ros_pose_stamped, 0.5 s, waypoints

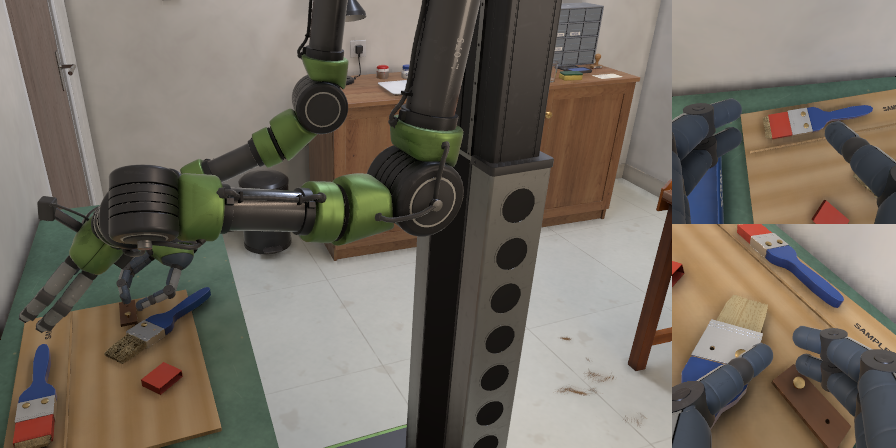R 514 -110 63, 69 56 -46, 72 -61 33, 15, tips 0 -17 145, 12 15 146, -12 16 146. L 606 146 243, 68 -18 -71, -26 -97 0, 61, tips 0 39 146, 12 -39 147, -12 -39 147. Base. Camera 472 885 677, -30 -84 -45, -94 34 -1
right_pose: {position: {x: 0.5137, y: -0.1098, z: 0.0630}, orientation: {x: -0.736, y: -0.435, z: -0.513, w: 0.080}}
right_gripper: {position: 0.0150}
right_thumb: {thumb_x: 0.0000, thumb_y: -0.0169, thumb_z: 0.1452}
right_index: {index_x: 0.0115, index_y: 0.0149, index_z: 0.1462}
right_middle: {middle_x: -0.0115, middle_y: 0.0155, middle_z: 0.1465}
left_pose: {position: {x: 0.6061, y: 0.1461, z: 0.2434}, orientation: {x: 0.916, y: -0.120, z: 0.380, w: 0.049}}
left_gripper: {position: 0.0606}
left_thumb: {thumb_x: 0.0000, thumb_y: 0.0392, thumb_z: 0.1460}
left_index: {index_x: 0.0115, index_y: -0.0385, index_z: 0.1468}
left_middle: {middle_x: -0.0115, middle_y: -0.0385, middle_z: 0.1468}
base: {forward: 0.0000, left: 0.0000, turn_left: 0.000}

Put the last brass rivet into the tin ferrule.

right_pose: {position: {x: 0.5206, y: -0.1302, z: 0.0529}, orientation: {x: -0.698, y: -0.488, z: -0.518, w: 0.084}}
right_gripper: {position: 0.0152}
right_thumb: {thumb_x: 0.0000, thumb_y: -0.0169, thumb_z: 0.1451}
right_index: {index_x: 0.0115, index_y: 0.0151, index_z: 0.1462}
right_middle: {middle_x: -0.0115, middle_y: 0.0157, middle_z: 0.1464}
left_pose: {position: {x: 0.6066, y: 0.1458, z: 0.2429}, orientation: {x: 0.916, y: -0.119, z: 0.380, w: 0.049}}
left_gripper: {position: 0.0613}
left_thumb: {thumb_x: 0.0000, thumb_y: 0.0391, thumb_z: 0.1461}
left_index: {index_x: 0.0115, index_y: -0.0386, index_z: 0.1466}
left_middle: {middle_x: -0.0115, middle_y: -0.0386, middle_z: 0.1466}
base: {forward: 0.0000, left: 0.0002, turn_left: 0.000}
